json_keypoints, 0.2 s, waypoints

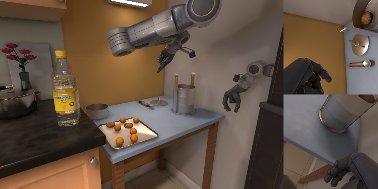R 258 -105 107, -16 -5 -99, 95 26 -17, 25, tips 15 26 124, 23 67 125, 6 67 125, -10 40 66, -21 39 59. L 446 243 301, 24 53 -81, -91 41 0, 41, tips 15 -8 124, 15 -85 126, 6 -43 74, -10 -40 66, -21 -39 59. Base. Camera -450 499 403, 95 -16 -26, -17 -99 0
{"right": {"points": [277.5, -98.7, 225.6, 236.6, -110.5, 111.1, 279.8, -98.7, 103.5], "thumb": [15.1, 26.4, 124.2], "index": [23.5, 66.5, 125.2], "middle": [5.8, 67.1, 125.2], "ring": [-10.3, 40.4, 65.9], "little": [-21.3, 38.7, 59.3]}, "left": {"points": [416.9, 178.5, 398.7, 418.0, 254.9, 301.3, 473.5, 230.2, 301.6], "thumb": [15.0, -8.3, 124.2], "index": [15.2, -84.8, 125.6], "middle": [6.1, -43.3, 73.9], "ring": [-9.6, -40.2, 65.7], "little": [-21.1, -39.1, 59.4]}, "base": [0.0, 0.0, 0.000]}

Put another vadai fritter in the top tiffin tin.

{"right": {"points": [277.4, -98.4, 225.8, 236.7, -110.3, 111.3, 279.7, -98.5, 103.7], "thumb": [15.1, 26.2, 123.9], "index": [23.5, 67.2, 125.9], "middle": [5.7, 67.6, 125.3], "ring": [-10.4, 40.5, 65.4], "little": [-20.9, 38.7, 59.3]}, "left": {"points": [396.6, 213.5, 373.5, 388.3, 288.0, 274.9, 446.1, 268.6, 274.3], "thumb": [14.9, -8.4, 124.2], "index": [15.3, -84.7, 125.6], "middle": [6.1, -43.3, 74.0], "ring": [-9.6, -40.1, 65.6], "little": [-20.8, -39.1, 59.4]}}
